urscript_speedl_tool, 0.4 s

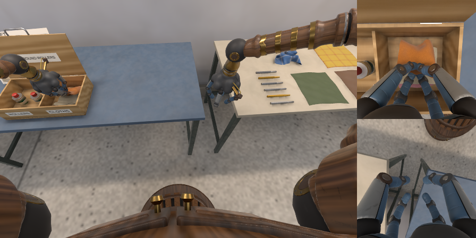R 217 644 514, 0 100 0, -89 0 45, 55, tips 0 -37 179, 37 0 179, 0 37 179, -37 0 179. L -681 702 616, -1 95 32, 66 -23 71, 4, tips 0 10 180, 11 3 182, -1 -13 181, -12 -4 181. Base. Camera 793, 0 86 52, 100 0 0

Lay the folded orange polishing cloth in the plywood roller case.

speedl(in_tool([0.000, 0.000, 0.000, 0.00, 0.00, 0.00]), a=5) # right
rq_move(184) # right
set_thumb([0.000, 0.000, 0.000]) # right
set_index([0.000, 0.000, 0.000]) # right
set_middle([0.000, 0.000, 0.000]) # right
set_ring([0.000, 0.000, 0.000]) # right
speedl(in_tool([-0.038, -0.039, 0.017, 0.16, -0.15, 0.00]), a=5) # left
rq_move(255) # left
set_thumb([0.000, 0.000, 0.000]) # left
set_index([0.000, 0.000, 0.000]) # left
set_middle([0.000, 0.000, 0.000]) # left
set_ring([0.000, 0.000, 0.000]) # left
set_base([0.000, 0.000, 0.000])
